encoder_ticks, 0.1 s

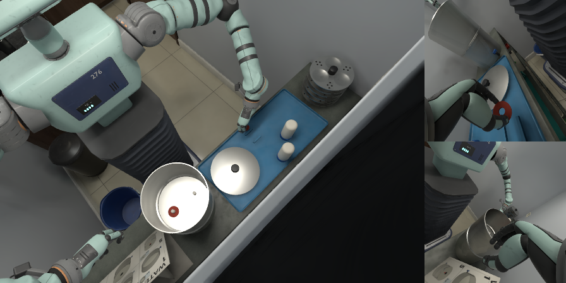R joints 93 77 -85 98 163 -82 -46, 429 -218 379, 0 0 -100, -17 99 0, 24, tips 13 21 104, 18 58 105, 3 58 106. L joints 11 76 -38 103 112 -44 -54, 358 348 83, 11 5 -99, -35 94 0, 16, tips 13 -19 104, 13 -58 105, 5 -37 56. Torso joints 371. Base. Camera 611 15 989, -31 20 -93, 68 73 -7
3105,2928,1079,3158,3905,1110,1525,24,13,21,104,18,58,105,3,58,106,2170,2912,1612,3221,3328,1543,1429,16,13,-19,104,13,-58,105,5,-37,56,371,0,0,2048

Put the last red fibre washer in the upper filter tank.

3104,2928,1079,3157,3905,1110,1525,24,13,22,104,18,58,105,3,58,106,2223,2962,1578,3331,3175,1602,1716,1,14,-25,103,14,-54,104,5,-37,55,371,0,0,2048
